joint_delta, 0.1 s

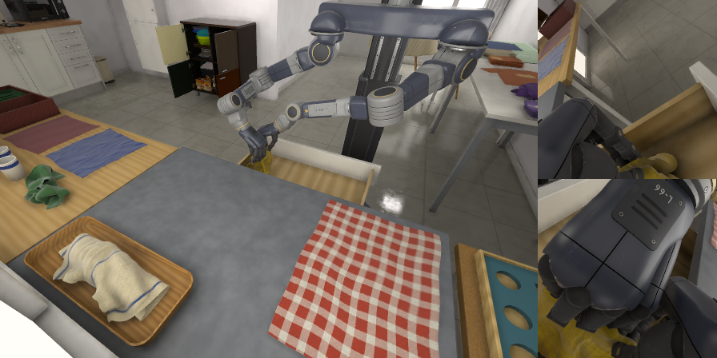R joints 84 61 -90 86 93 -90 -92, 366 -349 793, 0 -9 -100, -7 99 -9, 1, tips 15 35 124, 22 51 126, 4 52 126, -13 47 122, -28 49 110. L joints -34 75 -103 59 71 -31 18, 282 -351 794, 0 -8 -100, -8 99 -8, 1, tips 15 -30 124, 21 -46 124, 5 -46 125, -12 -47 122, -28 -49 109. Torso joints 536. Base. Camera 1081 73 1364, -69 -35 -64, -46 89 1

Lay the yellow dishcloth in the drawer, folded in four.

R486463457535425549552499t502521492i498488495m500493496r500500500l500501500 L564456467563381560581499t502481494i499510496m500505497r500500500l500500500 T501 B500500500
